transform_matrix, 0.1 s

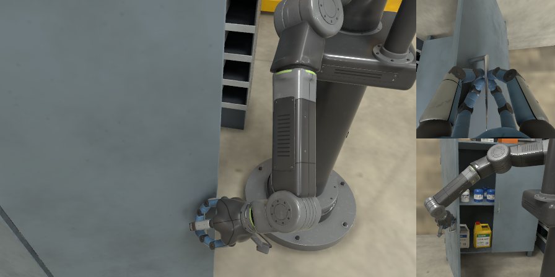R 317 549 580, 70 -15 -69, 63 59 51, 10, tips 0 -14 145, 12 3 145, -1 11 145, -10 -1 144. Camera 221 938 1252, 14 -70 -70, -98 -21 1
matrix: -0.330 0.629 0.703 0.317 0.795 0.587 -0.152 0.549 -0.509 0.509 -0.694 0.580; gripper: 0.010; thumb: 0.000 -0.014 0.145; index: 0.012 0.003 0.145; middle: -0.001 0.011 0.145; ring: -0.010 -0.001 0.144

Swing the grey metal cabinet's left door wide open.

matrix: -0.378 0.617 0.690 0.279 0.781 0.613 -0.119 0.556 -0.497 0.494 -0.714 0.581; gripper: 0.038; thumb: 0.000 -0.028 0.147; index: 0.030 0.000 0.147; middle: 0.000 0.027 0.147; ring: -0.027 0.000 0.147
